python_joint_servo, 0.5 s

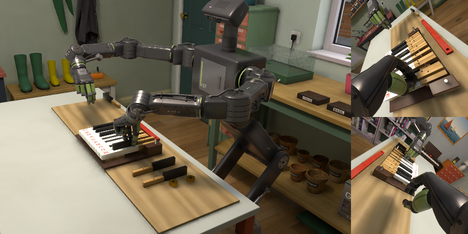R joints 90 52 -86 65 136 -78 -73, 541 -238 120, 1 20 -98, 11 97 20, 19, tips 15 30 124, 24 63 125, 7 64 125, -10 40 66, -22 39 59. L joints 94 32 -97 78 124 -62 -49, 520 90 66, -6 -4 -100, -6 100 -3, 12, tips 16 -33 124, 23 -59 125, 6 -60 125, -10 -43 56, -22 -42 51. Torso joints 347. Base. Camera 1068 1142 675, -53 -75 -40, -83 56 4
right.servo_j([1.578, 0.901, -1.497, 1.142, 2.373, -1.364, -1.272])
right.gripper.move(0.019)
right.move_thumb(0.015, 0.030, 0.124)
right.move_index(0.024, 0.063, 0.125)
right.move_middle(0.007, 0.064, 0.125)
right.move_ring(-0.010, 0.040, 0.066)
right.move_little(-0.022, 0.039, 0.059)
left.servo_j([1.647, 0.565, -1.685, 1.359, 2.170, -1.077, -0.853])
left.gripper.move(0.012)
left.move_thumb(0.016, -0.033, 0.124)
left.move_index(0.023, -0.059, 0.125)
left.move_middle(0.006, -0.060, 0.125)
left.move_ring(-0.010, -0.043, 0.056)
left.move_little(-0.022, -0.042, 0.051)
torso.move(0.347)
base.move(0.000, 0.000, 0.000)

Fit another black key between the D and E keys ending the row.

right.servo_j([1.577, 0.904, -1.496, 1.145, 2.373, -1.363, -1.271])
right.move_thumb(0.016, 0.030, 0.124)
right.move_middle(0.007, 0.063, 0.125)
right.move_little(-0.021, 0.039, 0.059)
left.servo_j([1.657, 0.567, -1.678, 1.363, 2.170, -1.089, -0.843])
left.gripper.move(0.014)
left.move_thumb(0.016, -0.031, 0.124)
left.move_index(0.023, -0.060, 0.125)
left.move_middle(0.006, -0.061, 0.125)
left.move_ring(-0.010, -0.042, 0.056)
left.move_little(-0.021, -0.041, 0.052)
